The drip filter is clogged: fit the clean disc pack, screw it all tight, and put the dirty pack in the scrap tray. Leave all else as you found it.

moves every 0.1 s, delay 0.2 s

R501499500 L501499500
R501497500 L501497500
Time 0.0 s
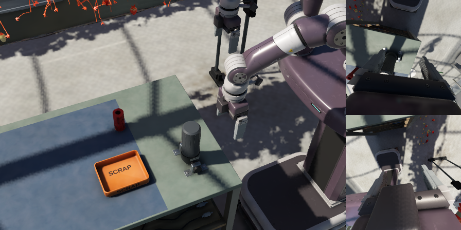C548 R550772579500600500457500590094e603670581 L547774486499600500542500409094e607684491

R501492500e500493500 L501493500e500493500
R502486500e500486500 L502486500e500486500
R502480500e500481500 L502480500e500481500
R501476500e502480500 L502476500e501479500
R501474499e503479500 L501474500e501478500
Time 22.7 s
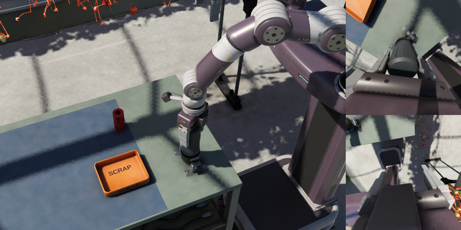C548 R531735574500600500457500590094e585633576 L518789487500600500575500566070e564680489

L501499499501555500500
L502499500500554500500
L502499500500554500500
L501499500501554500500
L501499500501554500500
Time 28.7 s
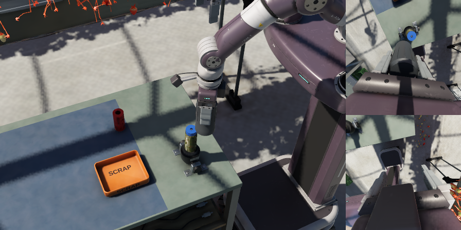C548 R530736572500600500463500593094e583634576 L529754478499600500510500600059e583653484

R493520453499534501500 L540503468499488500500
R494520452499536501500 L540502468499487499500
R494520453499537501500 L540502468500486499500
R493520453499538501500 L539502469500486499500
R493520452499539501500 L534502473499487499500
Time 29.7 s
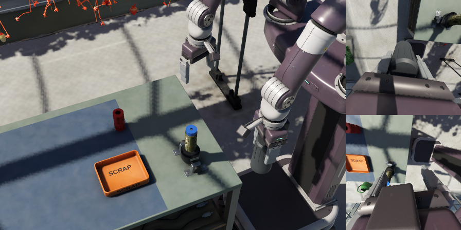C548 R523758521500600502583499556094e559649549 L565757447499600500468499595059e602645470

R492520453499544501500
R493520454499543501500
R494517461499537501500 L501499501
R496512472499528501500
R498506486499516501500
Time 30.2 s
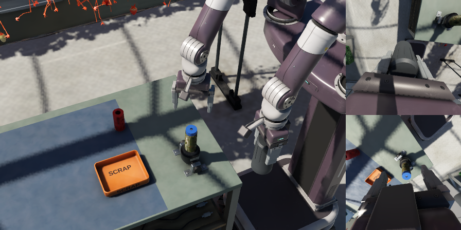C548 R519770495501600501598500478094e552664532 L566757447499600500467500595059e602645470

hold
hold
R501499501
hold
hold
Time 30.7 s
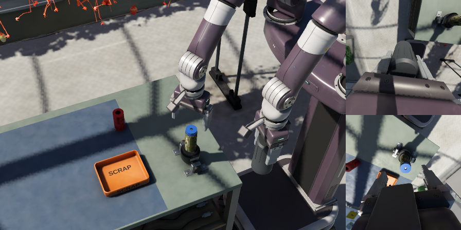C548 R518773487500600500588500453094e551670527 L566757447499600500467500595059e602645470

R500499501 L500499501
L500499502
R501498502
hold
hold
hold
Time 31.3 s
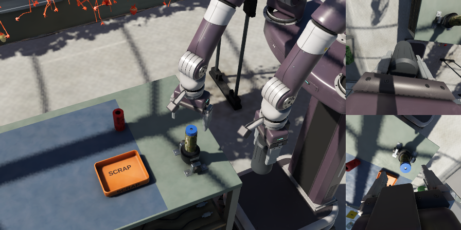C548 R518773487500600500588500453094e551669527 L565757447499600500467500595059e602645470

R502508497500499500500
R504517494500499500462
R503520496500499500500
R501518500
R501511501
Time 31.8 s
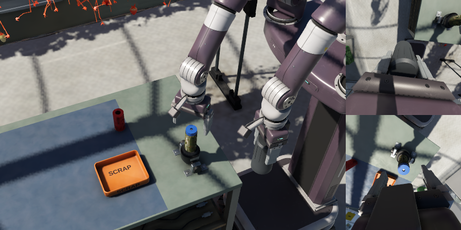C548 R519779485500600501589500455062e551674524 L565757447499600500467500595059e602645470

hold
hold
hold
R500499501500500500460
R500499501500500500460
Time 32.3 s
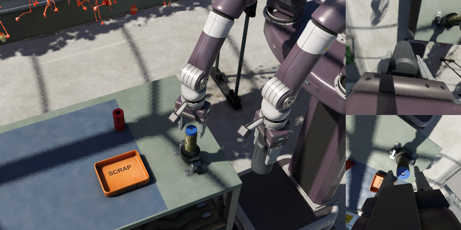C548 R519782485500600500589500455056e550676524 L566757447499600500467500595059e602645470

R500499501500500500460
R501499501500500500490
R501499501499500500490
R501499501499500500490
R501499501500500500500
hold
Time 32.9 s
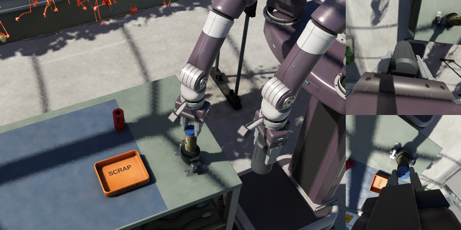C548 R519782485500600500589500455034e550676524 L565757447499600500467500595059e602645470

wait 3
R501499501500477500500
R501499501500454500500
R501499501500446500500
R501499501500445499500
R501499501500446499500
R501499501500446499500
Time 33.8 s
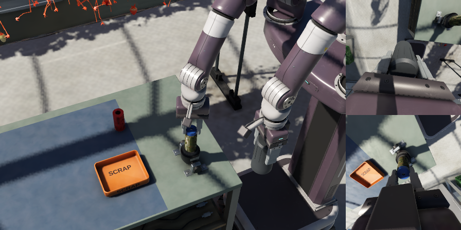C548 R519782485500600500600500508034e550676524 L565757447499600500467500595059e602645470

R501499501500446499500
R501499501500445499500
R501499501500446499500
R501499501501446499500
R501499500501445499500
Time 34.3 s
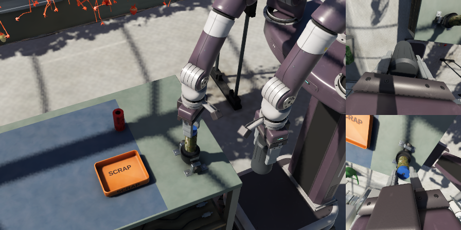C548 R519782485499600500534501594034e550676524 L565757447499600500467500595059e602645470

R501499500500446500500e498499497 Le499501500
R501499500500445500500
R501499500500445500500
R501499500500446500500
R501499500500446500500
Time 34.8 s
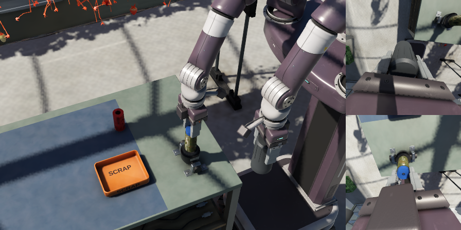C548 R519782485500600500435500576034e550675524 L565757448499600500467500595059e602645470

R501499500500446500500
R501499500500446499500
R501499500500446499500
R501499500500446499500
R501499500500446499500
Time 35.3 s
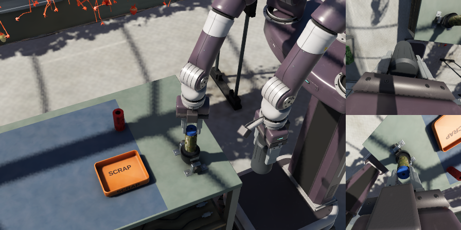C548 R519782485500600500400500494034e550675524 L565757448499600500467500595059e602645470

R501499500500445499500
R501499500500445499500
R501499500500446499500
R501499500500446500500
R501499500500445500500
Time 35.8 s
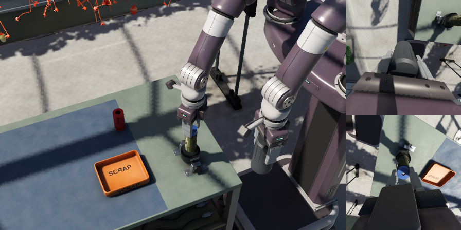C548 R519782485500600500464500407034e550675524 L565757448499600500467500595059e602645470

R501499500500445500500
R501499500500450500500
R501499500500469500500
R501499501500493500511
R501499501501522500500
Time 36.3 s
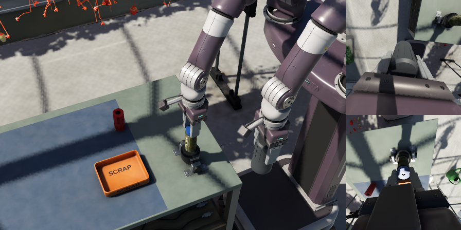C548 R519782485500600500557500418034e550675524 L565757448499600500467500595059e602645470

R501499501501544500500
R501499500500553501500
R501499501500555501500
R501499502500555500500
R500499501500554500500
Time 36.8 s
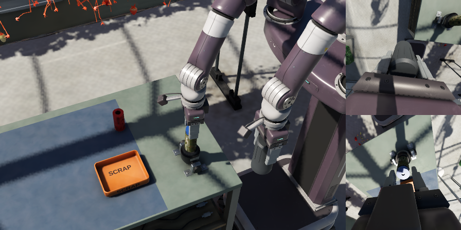C548 R519782485500600500510500400045e550675524 L566757447499600500467500595059e602645470

R500499501500555500500
R501499501500555501500
R501499501500555501500
R501499501500555500500
R501499501500554500500
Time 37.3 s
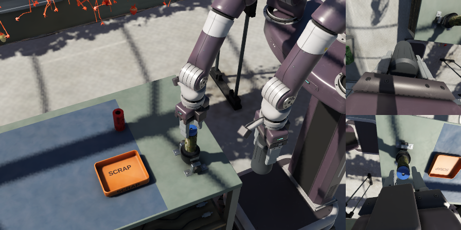C548 R519782485500600500419500442045e550675524 L565757447499600500467500595059e602645470

R501499502500554500500
R501499501500555500500
R500499501500555500500
R500499501500554501500
R501499501500554501500
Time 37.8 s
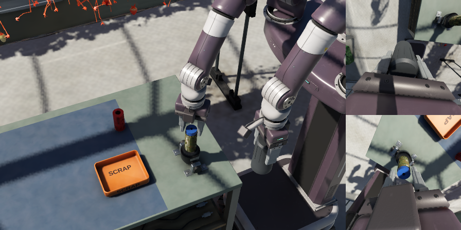C548 R519782485500600500414500550045e550676524 L565757447499600500467500595059e602645470

R501499501500555500500
R501499501500554500500
R501499501500554500500
R501499501500554501500
R500499502500554501500
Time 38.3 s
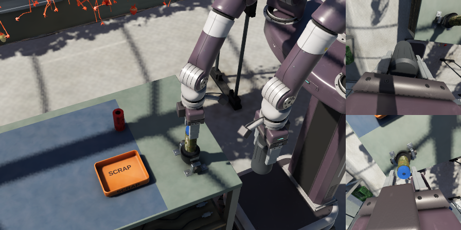C548 R519782485500600500490500599045e550676524 L566757447499600500467500595059e602645470

R500499501500551500500
R501499501500531500500
R501500501500511500500
hold
hold
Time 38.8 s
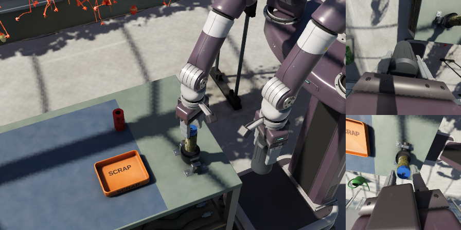C548 R519782485500600501572499570045e550676524 L565757447499600500467500595059e602645470

hold
hold
R501498502
hold
hold
hold
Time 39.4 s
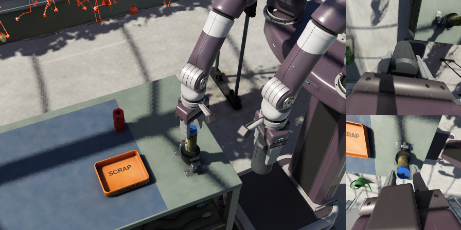C548 R519781485500600501572499570045e550676524 L566757447499600500467500595059e602645470

R501500501499477500475
R501499501499454500500
R500499502500446500500
R500499502500446500500
R500499501500445500500
R500499501500445500500
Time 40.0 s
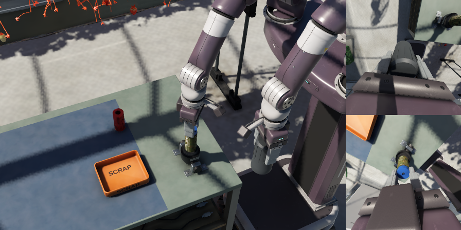C548 R519782485500600500514500599033e550676524 L566757447499600500467500595059e602645470

R500499501500445500500
R500499501500445500500
R501499501500445499500
R501499500500445499500
R501499500500446500500
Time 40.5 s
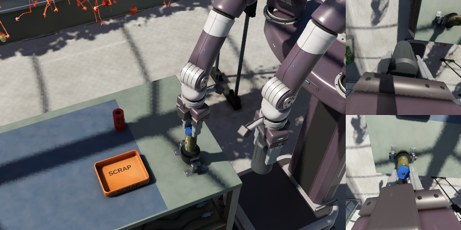C548 R519782485500600500422500562033e550676524 L565757447499600500467500595059e602645470

R501499500499445500500
R501499500500445499500
R501499500500446499500
R502499500500445499500
R502499500500445499500
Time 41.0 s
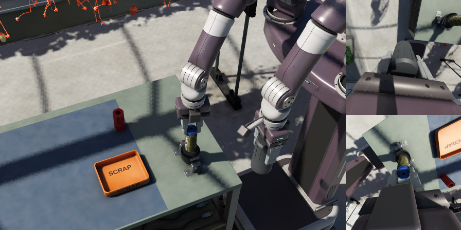C548 R519782485499600500403500474033e550676524 L565757448499600500467500595059e602645470

R502499500500446499500
R502499500500446499500
R502499501500445498500
R503499501500446498500
R503499501501445499500
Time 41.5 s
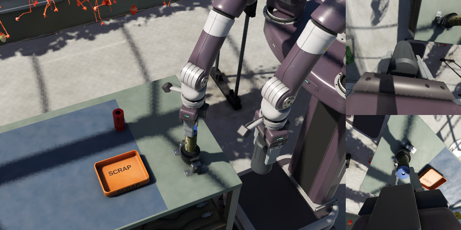C548 R519781485499600500484499401033e550675524 L565757448499600500467500595059e602645470

R503499501501448500500
R502499501500469500500
R502499502500493500511
R502499502500522500500
R502499501500545500500
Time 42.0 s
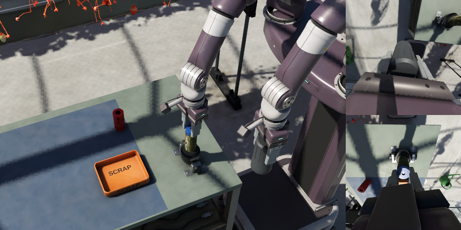C548 R519781485500600500560500420033e550675524 L565757447499600500467500595059e602645470

R501499501500554500500
R500499501500554500500
R500499501500555500500
R501499501500555500500
R501499502500555500500
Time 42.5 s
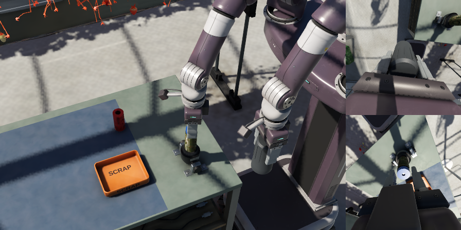C548 R519781485500600500489500401044e550676524 L566757447499600500467500595059e602645470

R501499502500554500500
R501499501500555500500
R501499501501555500500
R501499501501554500500
R501499501500553501500
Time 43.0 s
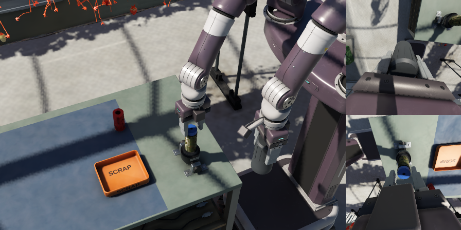C548 R519781485500600500408500460044e550675524 L566757447499600500467500595059e602645470

R501499501500554501500
R500499501500554500500
R500500501500555500500
R501500501500554500500
R501499501500555501500
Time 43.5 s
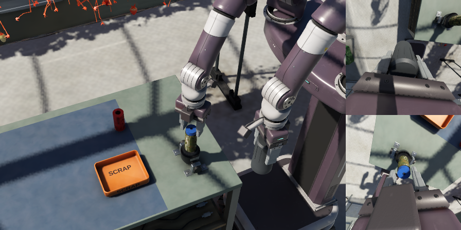C548 R519781485500600500426500567044e550676524 L566757447499600500467500595059e602645470

R501498501500555501500
R501499501500555500500
R500499502499554500500
R500499501500554501500
R501499501500551501500
